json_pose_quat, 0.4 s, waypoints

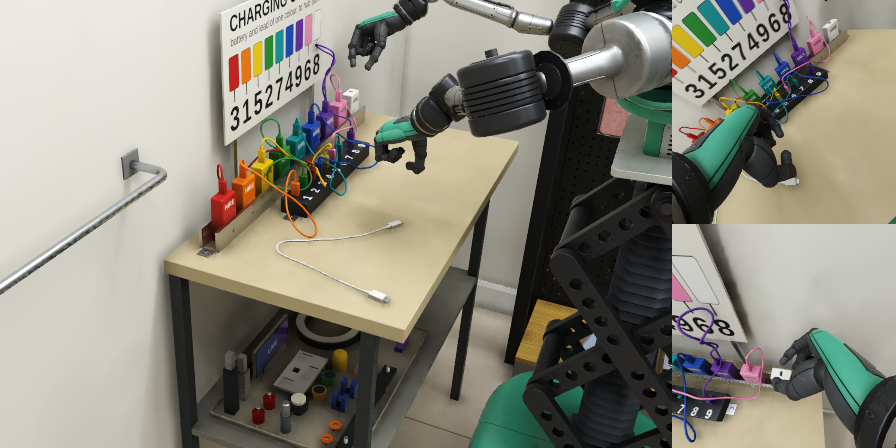R 662 -249 159, 5 57 -82, 99 -16 -5, 12, tips 15 27 125, 15 66 126, 7 43 74, -10 40 66, -22 39 60. L 436 105 96, 3 -16 -99, -96 26 -7, 12, tips 17 -28 106, 18 -66 108, 6 -43 74, -10 -41 66, -21 -39 60. Base. Camera 28 1398 744, 33 -80 -50, -92 -40 4
{"right": {"position": [0.662, -0.249, 0.159], "rotation": [0.213, -0.732, -0.611, -0.214], "gripper": 0.012, "thumb": [0.015, 0.027, 0.125], "index": [0.015, 0.066, 0.126], "middle": [0.007, 0.043, 0.074], "ring": [-0.010, 0.040, 0.066], "little": [-0.022, 0.039, 0.060]}, "left": {"position": [0.436, 0.105, 0.096], "rotation": [0.034, 0.604, -0.793, 0.073], "gripper": 0.012, "thumb": [0.017, -0.028, 0.106], "index": [0.018, -0.066, 0.108], "middle": [0.006, -0.043, 0.074], "ring": [-0.010, -0.041, 0.066], "little": [-0.021, -0.039, 0.060]}, "base": [0.000, 0.000, 0.000]}

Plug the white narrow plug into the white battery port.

{"right": {"index": [0.016, 0.065, 0.126], "middle": [0.007, 0.044, 0.074], "little": [-0.021, 0.039, 0.060]}, "left": {"position": [0.426, 0.168, 0.040], "rotation": [-0.062, 0.564, -0.823, -0.041], "thumb": [0.017, -0.027, 0.106]}}
